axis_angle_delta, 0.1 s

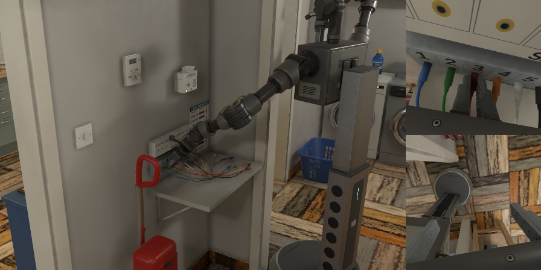R 281 -250 666, 0 0 -100, 34 -94 0, 110. L 508 659 105, 62 17 -77, 27 -96 0, 10. Base. Camera -1037 1893 966, 69 -65 -34, -68 -73 0

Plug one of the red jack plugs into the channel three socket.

right position: -0.1 -0.1 0.0; rotation: 0.43 -0.90 0.04 0.1
left position: -0.2 0.0 0.1; gripper: 0.0
base: 0.0 0.0 0.0
